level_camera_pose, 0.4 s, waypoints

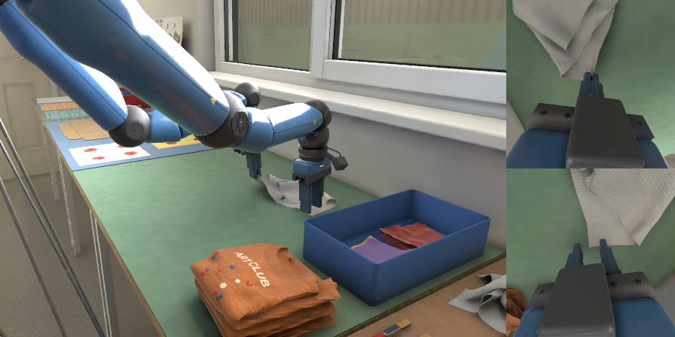R 145 401 918, 2 100 2, 69 -3 73, 34. L 7 379 1093, 10 99 6, -84 12 -53, 2. Base. Camera 1209, 0 32 95, 100 0 0
R536600479502600502569497573034 L502595523510599506416512447002 B500500500

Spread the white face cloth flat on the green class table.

R536601480502600503569497572034 L502595523510599506416512447001
